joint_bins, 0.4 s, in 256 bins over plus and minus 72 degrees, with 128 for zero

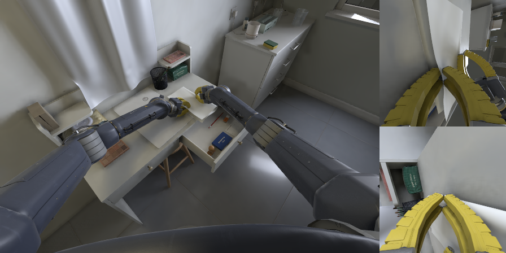R joints 49 14 -49 46 57 -30 -84, 876 -140 145, 74 34 -59, -58 -14 -80, 0. L joints 53 12 -75 57 67 -25 90, 777 -59 141, 55 -60 -59, 40 -43 81, 0. Camera 94 -8 844, 61 -6 -79, -10 -99 0

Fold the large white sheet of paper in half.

128 127 127 124 130 131 124 0 128 128 128 128 128 128 128 2
